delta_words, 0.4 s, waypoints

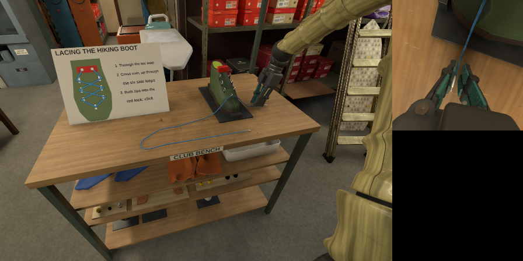R 293 440 753, -25 96 -7, -29 0 96, 15. Camera 470, 0 63 77, 100 0 0

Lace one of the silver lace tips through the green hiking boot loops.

R right 1 down 10 ccw 1
